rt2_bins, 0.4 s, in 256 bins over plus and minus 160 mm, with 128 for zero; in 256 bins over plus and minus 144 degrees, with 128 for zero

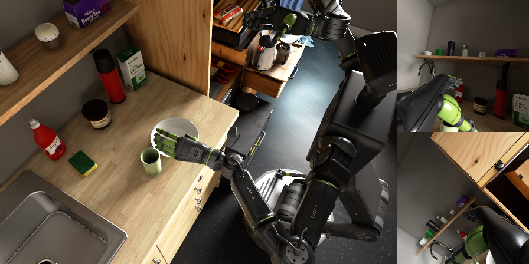R 383 100 510, 41 91 -4, 91 -41 5, 96, tips 15 -12 123, 21 106 124, 4 106 125, -13 107 122, -28 104 102. L 523 369 215, 85 -32 -41, -52 -60 -60, 96, tips 15 12 123, 21 -106 124, 4 -106 125, -13 -107 122, -28 -104 102. Camera 194 767 990, 28 -48 -83, -86 -50 0

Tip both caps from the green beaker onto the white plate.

0 128 128 128 128 128 128 0 128 128 128 128 128 128 128 128 128 128 128 128 128 128 128 116 170 83 108 137 141 0 128 128 128 128 128 128 128 128 128 128 128 128 128 128 128
